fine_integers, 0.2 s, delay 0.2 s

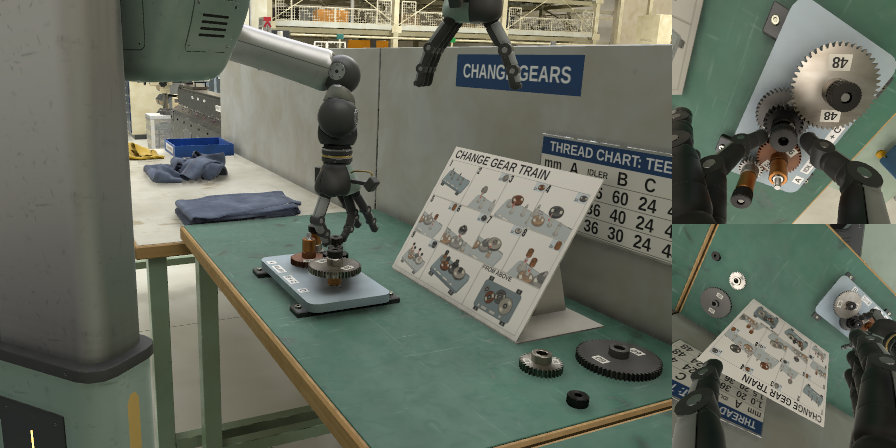R 375 -398 422, 0 0 -100, 0 100 0, 126, tips 0 -75 145, 23 74 147, 0 74 147, -23 74 147. L 443 -137 108, 1 1 -100, -95 30 0, 33, tips 0 26 144, 23 -93 137, 0 -24 146, -23 -93 137. Base. Camera -683 -658 450, 88 41 -25, 42 -91 2
37541,-39770,42196,6,-31391,-39,12610,0,-7531,14509,2303,7363,14674,0,7363,14674,-2303,7363,14674,44311,-13698,10824,-18536,25255,12,3255,0,2591,14426,2303,-9339,13673,0,-2434,14637,-2303,-9337,13674,0,0,0

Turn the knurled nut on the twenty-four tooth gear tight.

37531,-39749,42207,9,-31387,-39,12610,0,-7528,14510,2303,7360,14675,0,7360,14675,-2303,7360,14675,44325,-13721,10829,-19652,24461,-75,1149,0,2205,14463,2303,-10245,12907,0,-1707,14573,-2303,-10244,12908,3,2,1
